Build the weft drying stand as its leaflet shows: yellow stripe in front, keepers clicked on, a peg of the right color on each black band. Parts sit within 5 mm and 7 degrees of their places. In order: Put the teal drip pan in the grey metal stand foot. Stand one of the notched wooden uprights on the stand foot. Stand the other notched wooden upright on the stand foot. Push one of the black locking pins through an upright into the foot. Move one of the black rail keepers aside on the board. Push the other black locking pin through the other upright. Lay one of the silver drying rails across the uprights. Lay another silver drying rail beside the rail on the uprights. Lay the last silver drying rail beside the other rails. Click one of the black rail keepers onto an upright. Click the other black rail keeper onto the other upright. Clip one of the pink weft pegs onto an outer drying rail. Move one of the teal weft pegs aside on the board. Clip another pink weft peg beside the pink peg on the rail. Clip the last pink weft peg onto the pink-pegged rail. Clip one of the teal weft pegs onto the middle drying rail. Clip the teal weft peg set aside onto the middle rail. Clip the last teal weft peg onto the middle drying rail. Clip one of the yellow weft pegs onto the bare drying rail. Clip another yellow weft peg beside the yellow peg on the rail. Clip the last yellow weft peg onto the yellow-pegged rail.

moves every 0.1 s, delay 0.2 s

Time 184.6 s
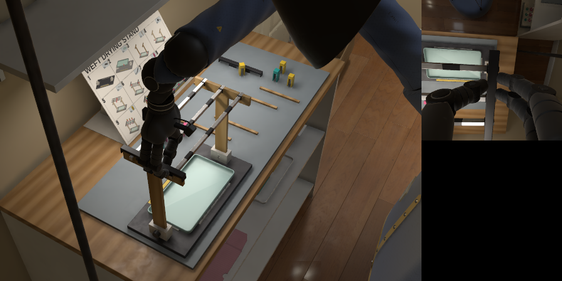C546 R470748465497600495448494415011t500483676i515516677m485516677e563645533

R500505499
R500506498
R500499498
hold
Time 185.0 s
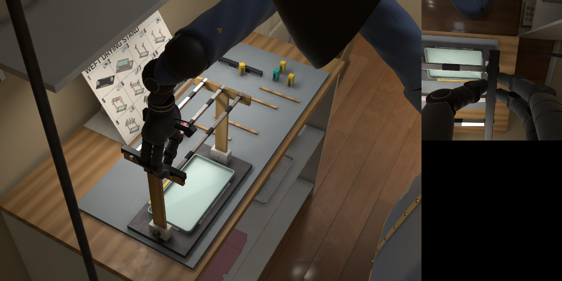C546 R470748465497600496448494415010t500483676i515516677m485516677e563645533

hold
hold
hold
hold
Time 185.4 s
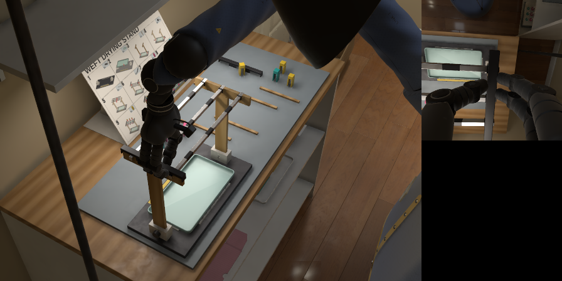C546 R470748465497600496448495415011t500483676i515516677m485516677e563645533

Rt500514494i500488495m500487495
Rt500503499i500497499m500497499
Rt500499500i500501500m500501500
Rt500498500i500502500m500502500
Rt500497500i500503500m500503500
Rt500495500i500505500m500505500
Rt500494500i500505500m500506500
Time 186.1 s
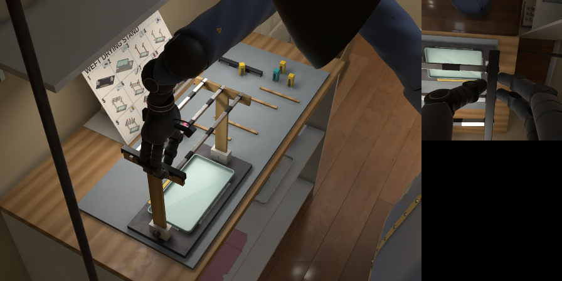C546 R470748465497600496448495415016t500480676i515519677m485519677e563645533

hold
hold
Ri500501501
hold
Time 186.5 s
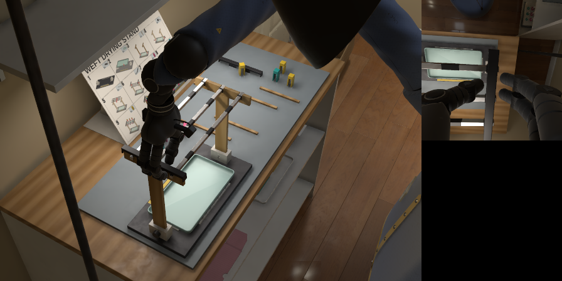C546 R470748465497600496448495415027t500474676i515523677m485524678e563645533

Rt500500501
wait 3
R500489499t500502499i500498499
R502479502501500501500t500505499i500496499m500498500
R509475514503500504500t500501500i500499500m500499501
R517478529504500506500e527484518
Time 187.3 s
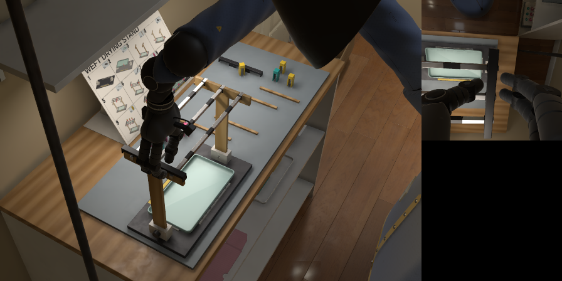C546 R470746466497600496448494415026t500475677i515523678m485524678e563644533

R523480545505500506500e536484529
R526484554505500506500e540487535
R527487558504500505500e542492539
R527489558504500505500e542495539
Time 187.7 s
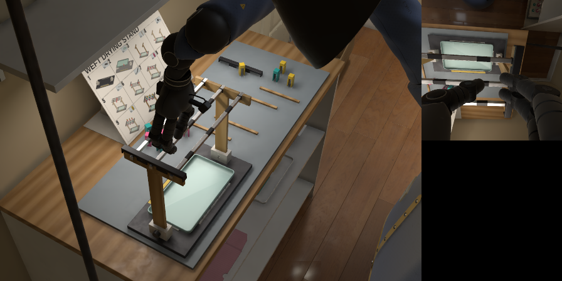C546 R477737480488599502449495414025t500476677i515523678m485524678e575638540

R526493559504500504500e541498538
R525495558504500503500e539502537
R524499559504501503500e538506536
R524501560503501502500e538509536
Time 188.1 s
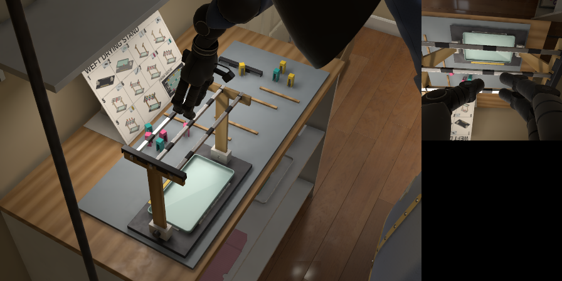C546 R489734506481598506449496414025t500476677i515523678m485524678e594635558

R523505561502501502500e537512536
R521507561502501502500e535515535
R520511561e532518533
R518513560502501500500e530519531
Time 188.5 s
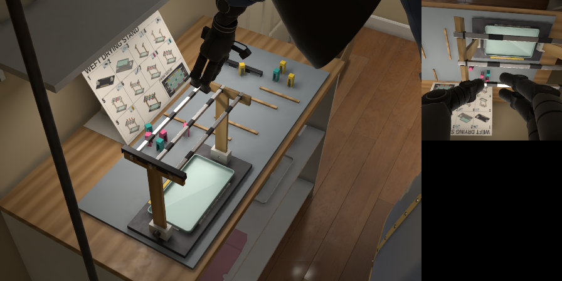C546 R498735533477597509448496414025t500476677i515523678m485524678e612638573

R517515560e529521530
R516517559e527523528
R515520560501501500500e525525527
R513522560e522525526
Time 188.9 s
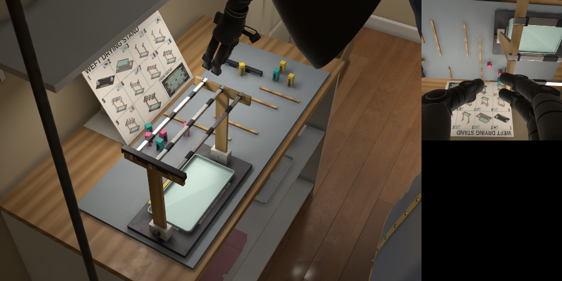C546 R506742559476597511448497415025t500476677i515523678m485524678e626646587

R512524559500501500500e519525524
R511526558500501499500e515525521
R509527557500502499500
R508528556499501499500e508538525
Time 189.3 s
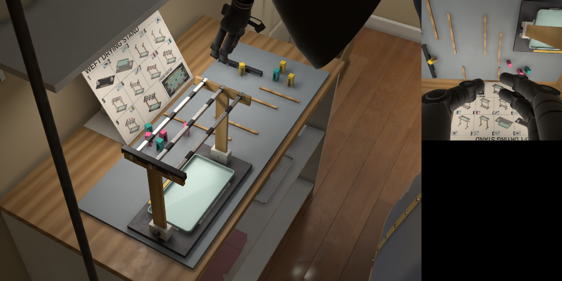C546 R512752585477597510447496415025t500476677i515523678m485523678e636656597

R507530555499501499500e505539524
R507533556499501498500e502533519
R506533554499501498500e499525513
R505534553e497523511
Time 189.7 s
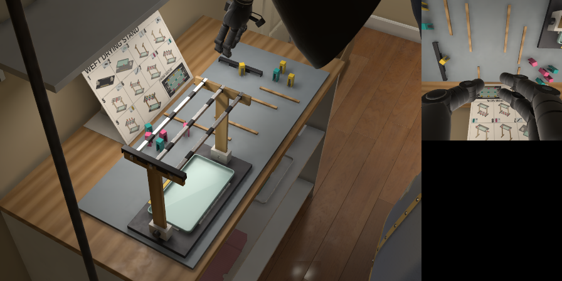C546 R515768613480598508445495416025t500476677i515523678m485523678e641672608

R505536552500501499500e494523510
R505538552499501498500e489521508
R505540551499501498500
R504541549500501498500
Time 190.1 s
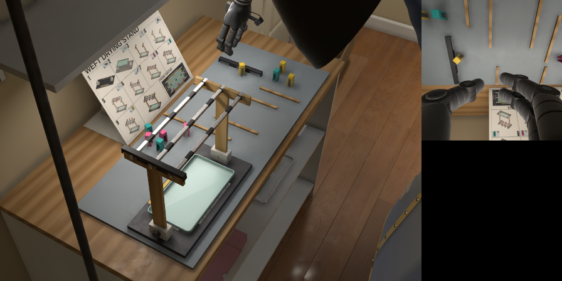C546 R518782634482598506445495417025t500476677i515523678m485524678e640679611

R505542547500500498500
R505542545500499498500e477523504
R505543541500498496500e469522501
R505541534500498494500
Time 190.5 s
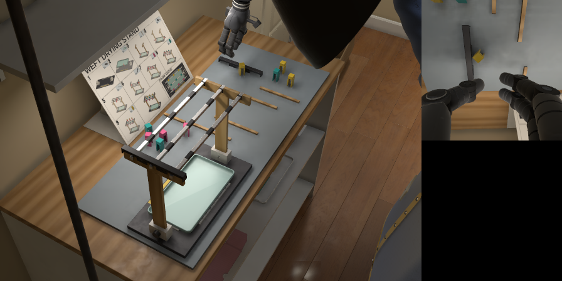C546 R520800655487599503444495417025t500476677i515523678m485523678e633688614

R503533521499497493500
R503523510499497492500e462524496
R502510502499498495500e474517497
R501502498500499498500e487511499
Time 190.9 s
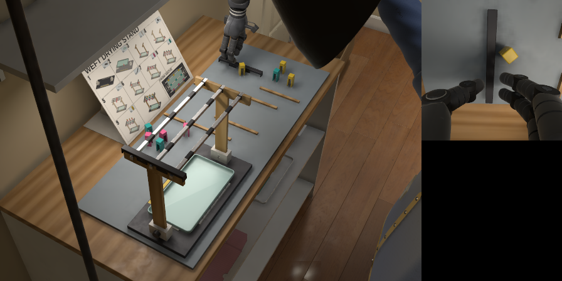C546 R523817668496600500447498415025t500476677i515523678m485523678e620696614

Re493505499
hold
hold
hold
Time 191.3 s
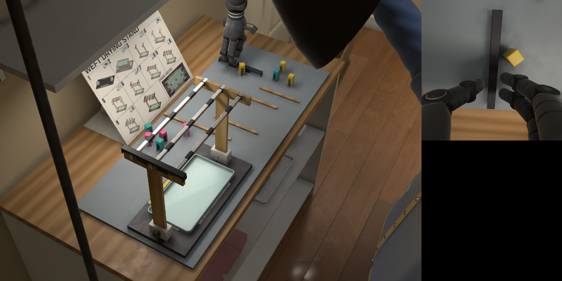C546 R523819669499600500449499414025t500476677i515523678m485523678e615700614

R500505498e495513502
R501511497e498521505
R501513497e497523505
R500510498e496518503
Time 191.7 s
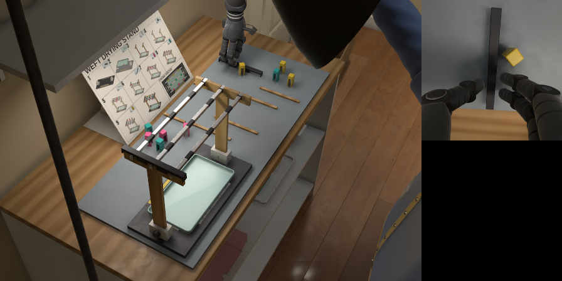C546 R523821668499600500448499414025t500476677i515523678m485523678e615701614

Re495511501
R501499498
hold
hold
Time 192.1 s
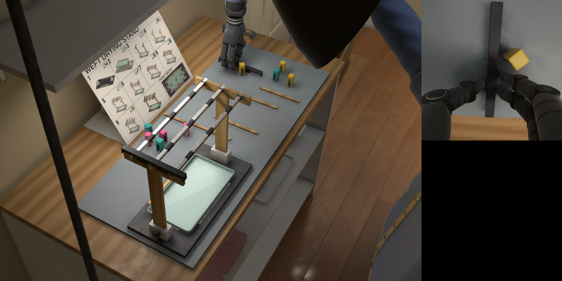C546 R523825668499600500448499414025t500476677i515523678m485523678e616707616

hold
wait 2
R501497499
hold
hold
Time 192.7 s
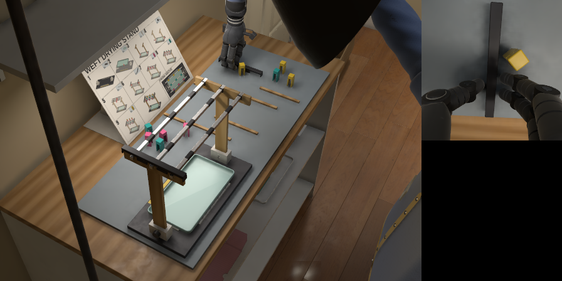C546 R523825668499600500448499414025t500476677i515523678m485523678e616707616

hold
Rt500505500i500495500m500494500
hold
Rt500505500i500495500m500494500
Rt500505500i500495500m500494500
Rt500501500i500495500m500494500
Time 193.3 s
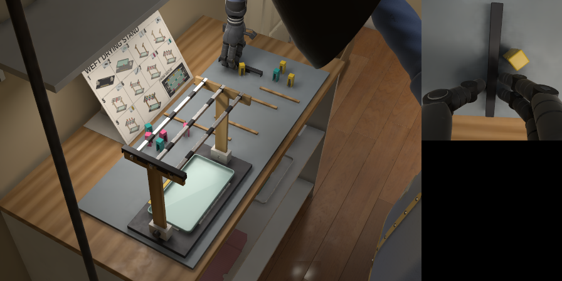C546 R523824668499600500448499414018t500479677i515520678m485520679e616706616

Rt500505498i500496498m500496498
Rt500514494i500490496m500489495
Rt500524489i500484493m500484492
Rt500525488i500482492m500481492
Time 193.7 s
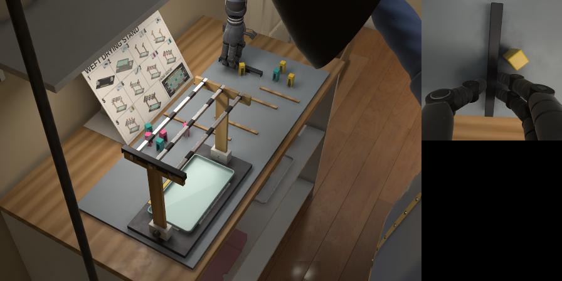C546 R523824668499600500448499414014t500480677i515516679m485516679e616706616

Ri500481492
hold
hold
R500489499501499501500e501507502
